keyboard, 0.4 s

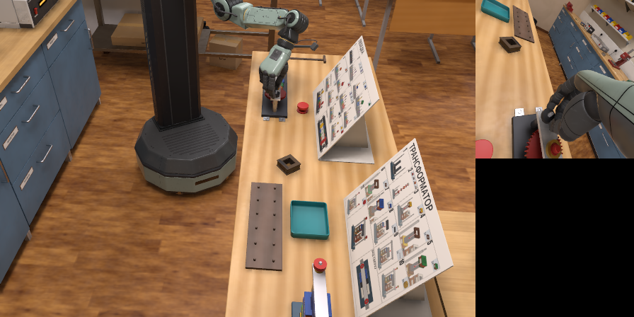R 151 953 1458, -1 100 1, -67 0 -74, 4, tips 12 41 147, 32 74 150, 8 55 145, -14 51 68. Base. Camera 1053, 1 66 75, 100 -2 0

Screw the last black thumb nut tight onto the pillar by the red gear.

> r1 z40 thumb 1 -39 8 index 2 21 4 middle 1 32 5 ring 0 -3 9
